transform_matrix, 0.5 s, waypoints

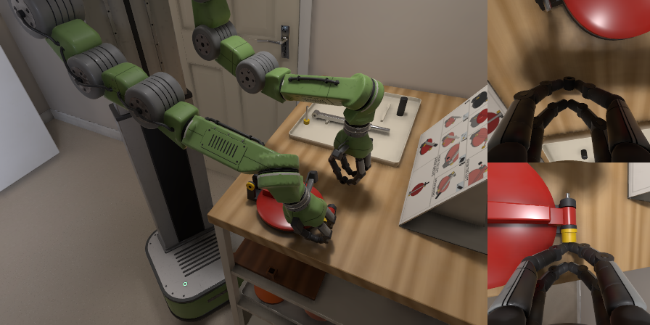R 615 165 31, 10 41 -90, 82 47 31, 0, tips 18 -5 146, 18 4 147, -18 4 146, -18 -6 146. L 515 350 45, 0 2 -100, -97 -25 0, 14, tips 18 15 146, 18 -15 147, -18 -7 147, -18 5 147. Base. Camera 968 -202 671, -68 35 -64, 51 86 -7
right matrix: -0.557 0.825 0.101 0.615 0.777 0.474 0.414 0.165 0.293 0.309 -0.905 0.031; gripper: 0.000; thumb: 0.018 -0.005 0.146; index: 0.018 0.004 0.147; middle: -0.018 0.004 0.146; ring: -0.018 -0.006 0.146
left matrix: 0.246 -0.969 0.000 0.515 -0.969 -0.246 0.016 0.350 -0.016 -0.004 -1.000 0.045; gripper: 0.014; thumb: 0.018 0.015 0.146; index: 0.018 -0.015 0.147; middle: -0.018 -0.007 0.147; ring: -0.018 0.005 0.147
base: 0.000 0.000 0.000

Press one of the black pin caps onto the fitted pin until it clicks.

right thumb: 0.018 0.014 0.135; index: 0.018 -0.024 0.129; middle: -0.018 -0.024 0.129; ring: -0.018 0.021 0.129
left matrix: 0.325 -0.941 -0.097 0.525 -0.945 -0.323 -0.044 0.330 0.010 0.106 -0.994 0.043; gripper: 0.000; thumb: 0.018 0.011 0.145; index: 0.018 -0.009 0.145; middle: -0.018 0.000 0.144; ring: -0.018 -0.002 0.143
